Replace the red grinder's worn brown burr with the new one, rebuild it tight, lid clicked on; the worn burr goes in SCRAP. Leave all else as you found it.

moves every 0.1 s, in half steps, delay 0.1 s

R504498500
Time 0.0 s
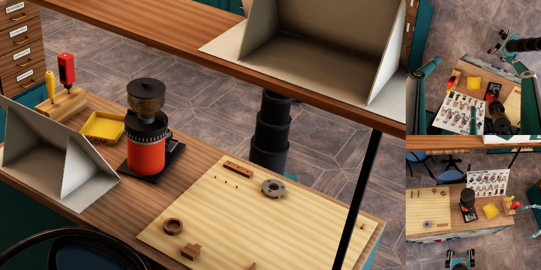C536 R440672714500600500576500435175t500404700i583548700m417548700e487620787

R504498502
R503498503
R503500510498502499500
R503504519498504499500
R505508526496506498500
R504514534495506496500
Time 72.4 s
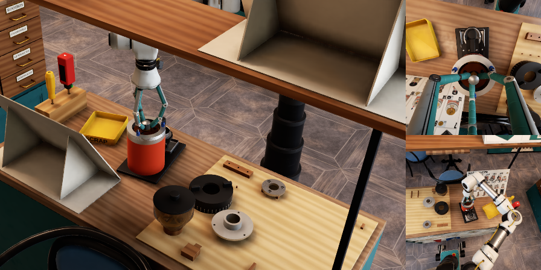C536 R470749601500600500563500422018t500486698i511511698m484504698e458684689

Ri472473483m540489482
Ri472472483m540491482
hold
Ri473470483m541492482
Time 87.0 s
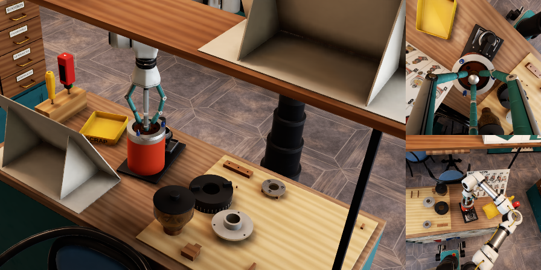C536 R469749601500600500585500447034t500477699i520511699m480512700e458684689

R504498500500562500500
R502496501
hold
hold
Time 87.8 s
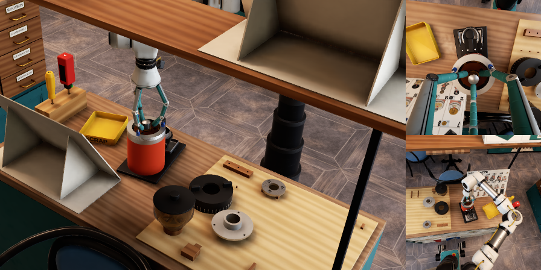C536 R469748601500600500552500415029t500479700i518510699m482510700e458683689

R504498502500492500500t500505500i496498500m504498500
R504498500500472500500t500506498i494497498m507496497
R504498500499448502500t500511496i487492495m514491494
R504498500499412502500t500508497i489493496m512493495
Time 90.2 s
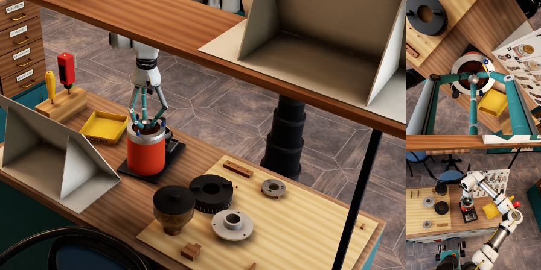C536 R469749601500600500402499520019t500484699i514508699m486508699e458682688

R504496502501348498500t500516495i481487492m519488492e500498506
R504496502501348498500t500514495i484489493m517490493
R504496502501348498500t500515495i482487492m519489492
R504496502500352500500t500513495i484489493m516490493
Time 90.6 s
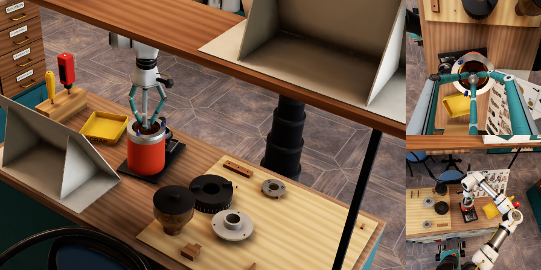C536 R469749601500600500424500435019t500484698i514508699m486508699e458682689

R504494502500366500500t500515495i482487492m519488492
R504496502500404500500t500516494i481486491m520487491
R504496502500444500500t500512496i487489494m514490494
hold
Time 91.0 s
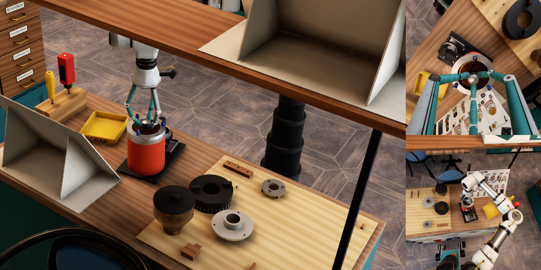C536 R470749601500600500474500404019t500484698i514508699m486508699e458682689

Ri486489494
Rm515490494
hold
Rt500509498i489492496m512492496
R504496502500502500500t500503499i496497499m504497499
R504496502500508500500t500499500i501500500m499500500
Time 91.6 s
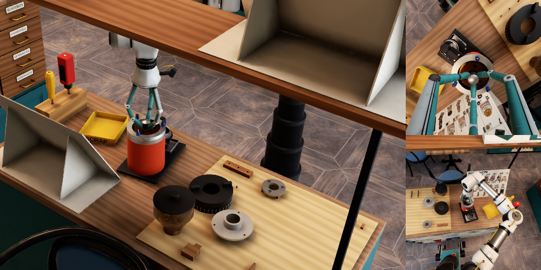C536 R470748601500600500477500403020t500484699i514508699m486508699e458682689

R504496502500526500500t500499500i501500500m499501500
R504496502500550500500t500498500i501501500m499501500
R502496501500586500500t500498500i502501500m498500500e499496502
R502498501500616500500t500497500i503502500m497500500
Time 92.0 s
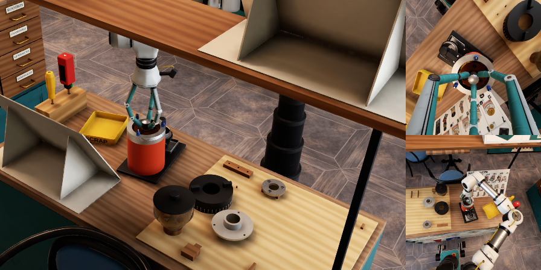C536 R470748601500600500462500407025t500481699i516509699m484510700e458682689

R502498501500638500500t500498500i502501500
R504496500500646500500t500498500i502501500m498502500
R504496500500650500500t500498500
R504496500500650500500m499501500
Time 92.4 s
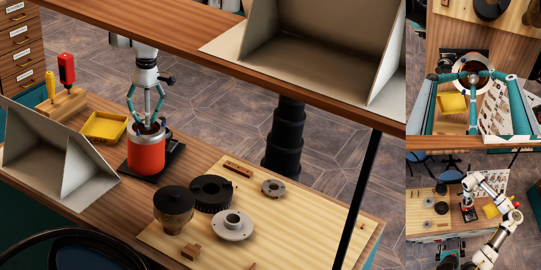C536 R470748601500600500411500455031t500478699i519511699m481511700e458682689

R502498501500652500500m499500500e500498500
R502498501500652500500t500499501
R502498501500652500500
R504496502499652502500i501501500
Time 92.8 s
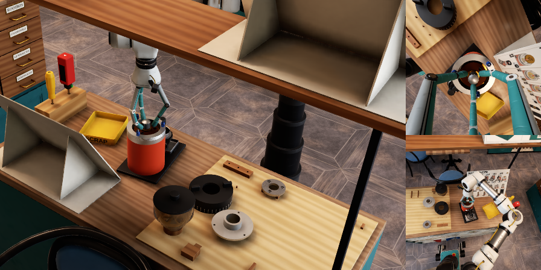C536 R469748601500600500406500533033t500477700i520511699m480511700e458682689

R504498502500652500500
R504498500500652500500
R504498500500652500500
R503498499502652501500
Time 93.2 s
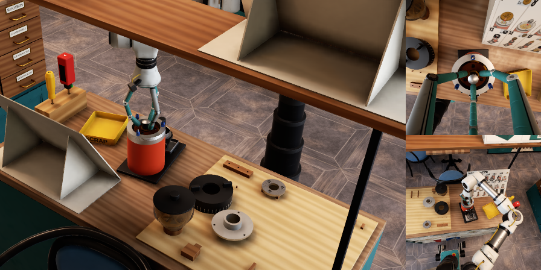C536 R470748601500600500460500591034t500476700i520512699m480511700e458682689

R504498502502652501500e500498500
R504498502502652501500
R504496502499652502500
R504496502499652502500
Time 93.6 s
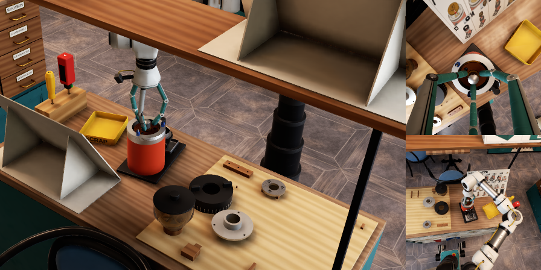C536 R470748601500600500539500592034t500476700i521512699m480511700e458682689

R502498501499652502500
R502498501500652500500
R503498499500652500500
R504496500500652500500
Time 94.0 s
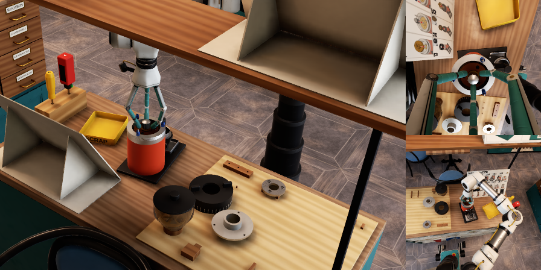C536 R469748601500600500594500535034t500476700i521512699m480511700e458683689

R504496500500650500500e500496500
R504498502500650500500
R504498502500652500500
R502496501500644500500
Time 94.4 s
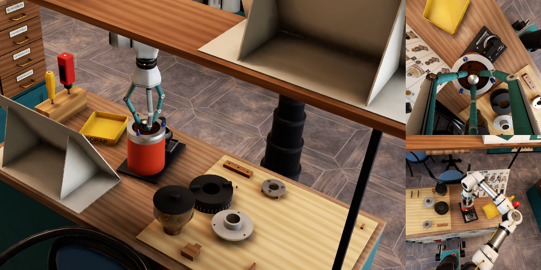C536 R470748601500600500590500456034t500476700i521512699m480511700e458683689

R502496501500608500500
hold
hold
R504498500
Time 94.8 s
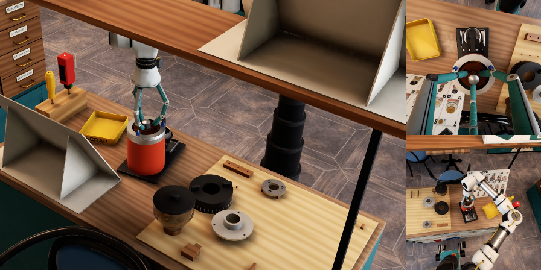C536 R469748601500600500553500416034t500476700i521512699m480511700e458683689

hold
hold
Rt500504500i498499500m503498500
R504498502500498500500t500506500i496498500m505497500
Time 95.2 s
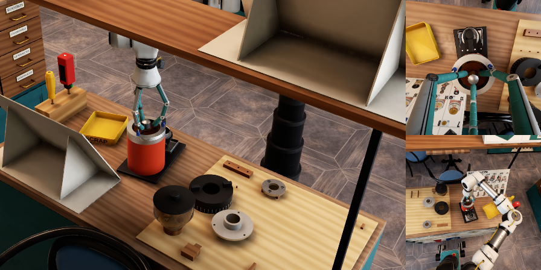C536 R470748601500600500552500415033t500478700i520512699m481511700e458683688

R504498502500496500500t500506500
R502498501500492500500i496498501m503498500
R502498501500474500500t500502499i499499500m502499499
R502496501500448500500t500507497i493496497m509495496
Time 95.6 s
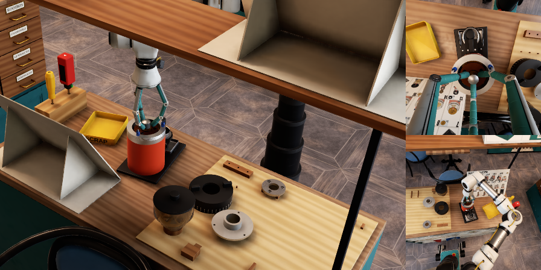C536 R470748601500600500556500417023t500483700i516510700m484509700e458683688

R504496502499412502500t500508497i492495496m510495496
R504496502499382502500
R504496500500362500500t500510497i489492496m513493496
R504496500500352500500t500513496i486490495m517491494
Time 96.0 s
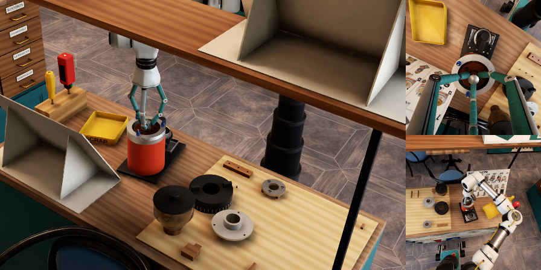C536 R469748601500600500590500457021t500484699i514509699m485508699e458683689

R504496500500348500500e500496500
R504496502500348500500t500514495i484489494m519490493
R504496502500348500500t500512496i488491495m515492494
R504496502500348500500t500513496i487490495m516491494
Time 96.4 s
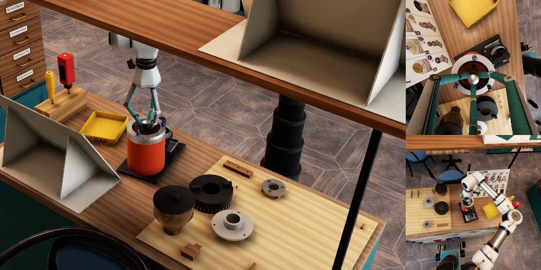C536 R470748601500600500593500536020t500484699i514509699m486508699e458683689

R504494502500346500500t500514495i485489494m518490493
R504494502500346500500t500516495i483488493m520489492
R504496502500346500500e499492502
R504496502500346500500t500515495i484489493m519489492
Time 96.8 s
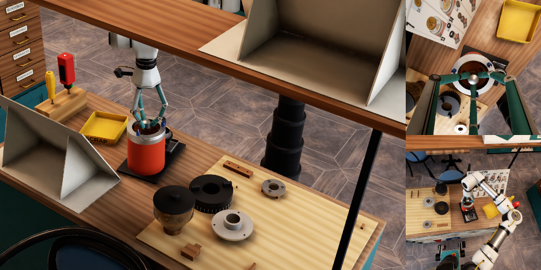C536 R470748601500600500537499593019t500484699i514509699m486508699e458683688

R504496502500346500500
R504496502500348500500i485489494m518489493
R502496501500348500500
R502496501500348500500
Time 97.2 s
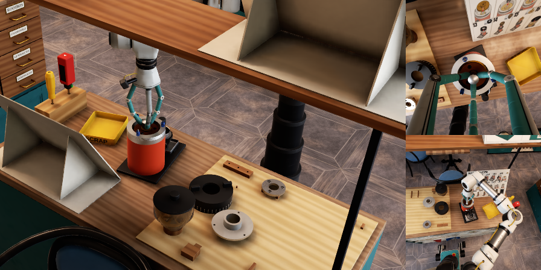C536 R470748601500600501458499591019t500484699i514509699m486508699e458682688

R502496501500346500500t500510497i491492496m512493495
R504496502500346500500t500511497i489491496m514492495
R504496502500346500500t500513496i487490495m516491494e499494508
R504496502500346500500t500515495i484489494m518489493
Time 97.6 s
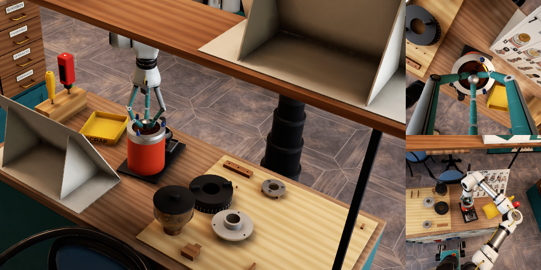C536 R470748601500600500408499540020t500484699i514509699m486508699e458682688

R502496501500346500500i485489494
R502496501500348500500t500514495m517489493
R502496501501348498500t500512496i488491495m515491494
R504496500501348498500t500513495i486490494m516490493
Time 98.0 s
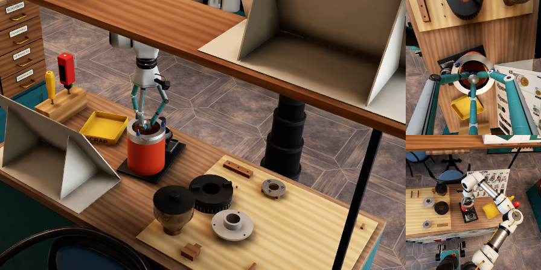C536 R469748601500600500408500460020t500484699i514509699m487508699e458681689

R504496500500352500500t500513496i487491495m515490494
R504496500500366500500t500514496i485489494m517489493
R504496502500404500500t500516495i483488493m520488492
R504496502500444500500m519488492
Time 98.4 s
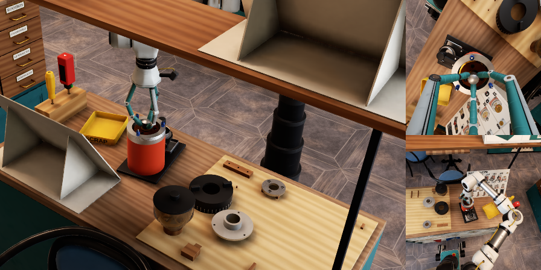C536 R470748601500600500467500406019t500484699i514509699m486508699e458682689

Rt500515495i484488493
Rt500514495i485489493m518489492
Ri485489494m517489493
hold
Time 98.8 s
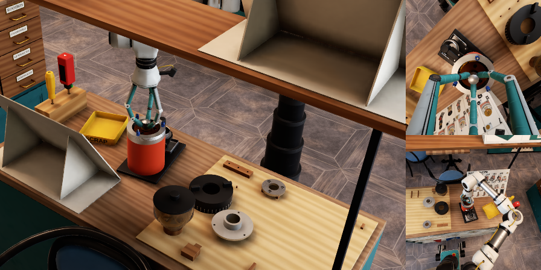C536 R470748601500600500477500403019t500484699i514509699m486508699e458682689

Rt500511497i489491496m513491495
R504496502500502500500t500504499i496497499m505497499
R504496502500508500500t500499500i501500500m499500500
R504496500500526500500t500499500i501501500m499501500
R504496500500550500500t500498500i501501500m499501500e500494500
R503496499502586501500t500498500i502501500m498501500
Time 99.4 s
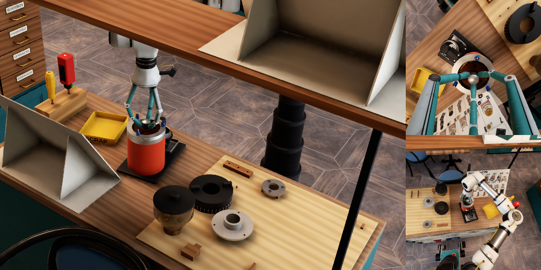C536 R470748601500600500473500404023t500483699i516510699m485510699e458682689

R502496501500616500500t500497500m497501500
R502498501500638500500m497500499
R504498502499646502500t500497500i502501500m498501500
R504498502500650500500m498501500
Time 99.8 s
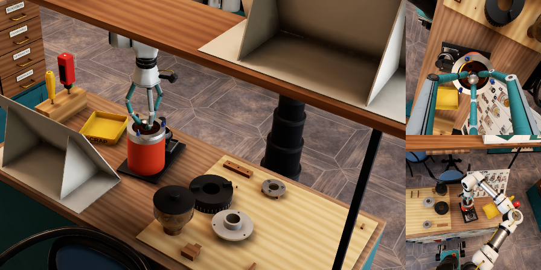C536 R470748601500600500422500438029t500479699i518511699m482511699e458681689

R504498500500652500500
R504498502500652500500t500499500i501500500e499498502
R502498501500652500500
R502498501499652502500
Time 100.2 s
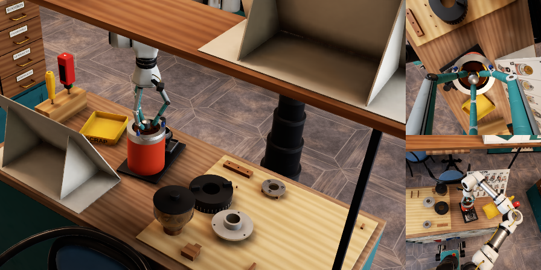C536 R470748601500600500401500514033t500477699i520512699m480512699e458681689

R503496499499652502500
R504496502500652500500
R504498502500652500500
R504498502500652500500
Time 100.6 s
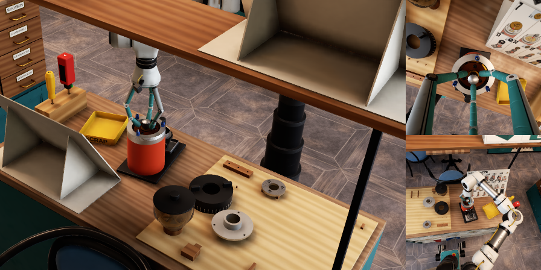C536 R470748601500600500442500581034t500477699i520511699m480512699e458682689

R504498502500652500500
R504496500500652500500
R504498500500652500500e500496500
R502498501502652501500
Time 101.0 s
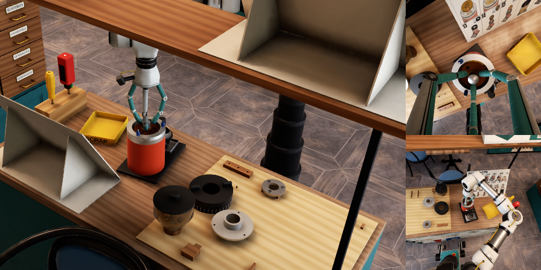C536 R470748601500600500520500598034t500477699i520511699m480512699e458683689

R502498501502650501500
R502496501500650500500
R504496500499652502500
R504496502499652502500
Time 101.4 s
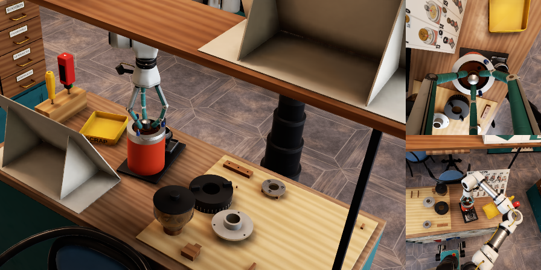C536 R470748601500600500579500562034t500477699i520511699m480512699e458682689

R504498502500652500500
R502498501500652500500
R502498501500652500500
R503498499500652500500
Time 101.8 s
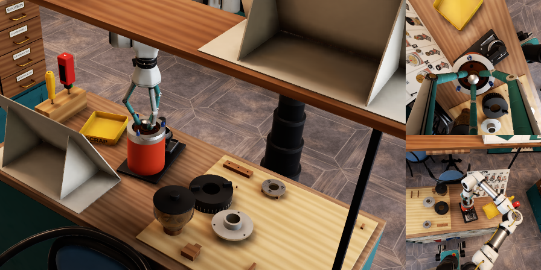C536 R469748601500600500597500475034t500477699i520511699m480512699e458683689

R504496500500644500500e500496500
R504498500500606500500
R504496502500562500500
hold
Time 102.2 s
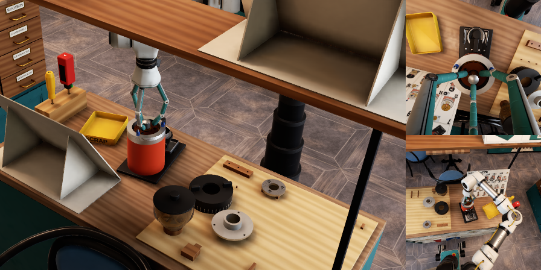C536 R470748601500600500561500421034t500477699i520511699m480512699e458683688

hold
hold
hold
Rt500502500i498499500m502499500
R503498499500498500500t500504500i496498500m504498500
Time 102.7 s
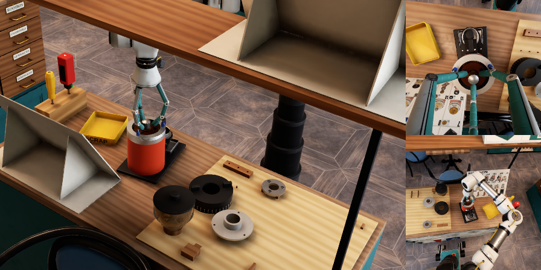C536 R470748601500600500552500415034t500477699i520511699m480512699e458683689

R503498499500496500500i496498500m504498500
R503498499500492500500t500504500i496498500m504498500
R504498502500474500500t500501500i498499500m502499500
R504498502500448500500t500507498i490494497m509494497
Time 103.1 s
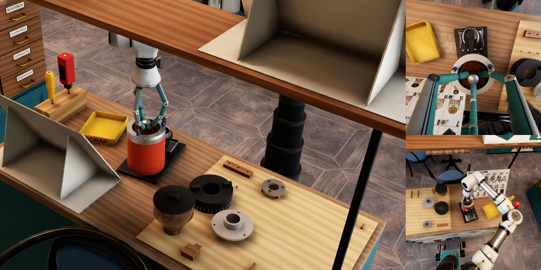C536 R470748601500600500556500417024t500482699i516509700m485509699e458683688

R504498502500412500500t500511497i486491495m514492495
R502498501500382500500t500509497i488492495m512494495
R502496501499362502500t500510497i487491495m515493495
R502496501499352502500t500511496i485490494m516492494
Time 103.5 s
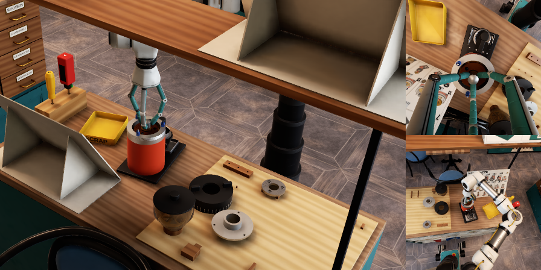C536 R470748601500600500590500457020t500484698i514509699m486508699e458683688

R502496501499348502500i484489493m517491493
R503496499500348500500t500513495i482487492m519490492
R503496499500348500500t500515495i479485491m522488491e500492500
R504496500500348500500t500517494i477484489m525487489
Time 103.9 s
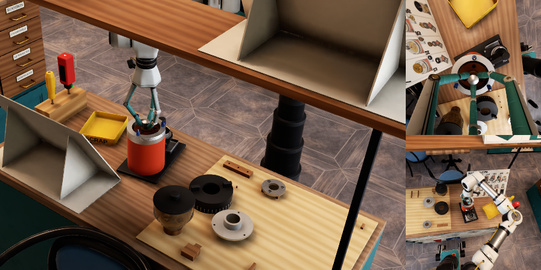C536 R470748601500600500593500536020t500484698i513509699m486508699e458683688

R504496500500346500500
R504496502500346500500
R504496500500346500500
R504496502500346500500
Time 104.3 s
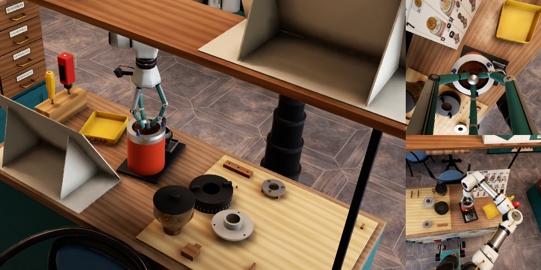C536 R470748601500600501537499593019t500484698i513509699m486508699e458682688

R504496502500346500500
R504496502500348500500
R504496500500348500500
R504496500500348500500e499496508
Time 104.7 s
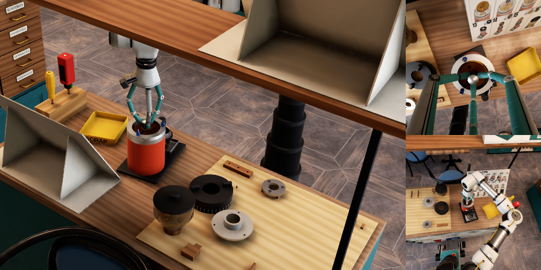C536 R469748601500600501458499591019t500484698i513509699m487508699e458682688

R504496502500346500500
R504496502500346500500
R504496502501346498500
R502496501501346498500
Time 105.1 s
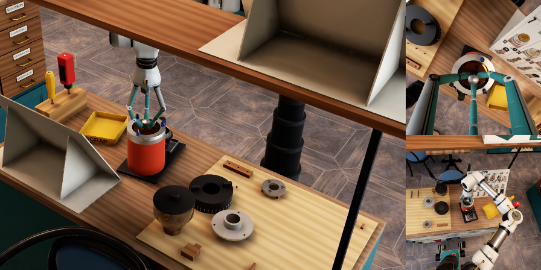C536 R470748601499600500408499540019t500484698i514509699m487509698e458682688

R502496501501348498500m522487490
R504496500500348500500e499494502
R504496500500348500500
R504496502500348500500
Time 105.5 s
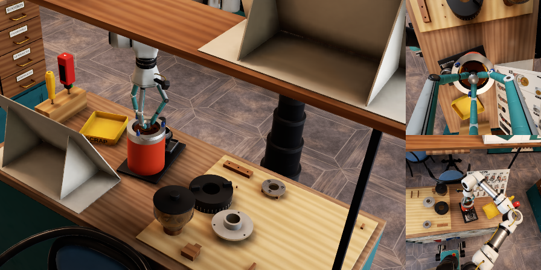C536 R470748601500600500408500461019t500484698i514509699m488509698e458682688

R504494502500352500500
R504492502500366500500
R504490502500404500500
R504490502500444500500m521486490
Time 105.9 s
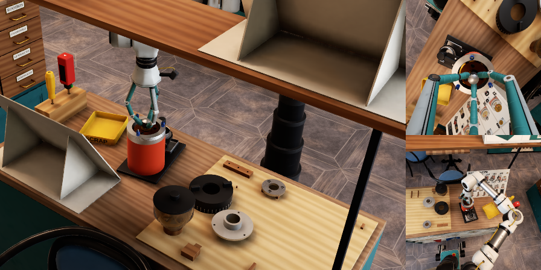C536 R470747601500600500467500406019t500484698i514509699m488509698e458681689

hold
hold
hold
hold
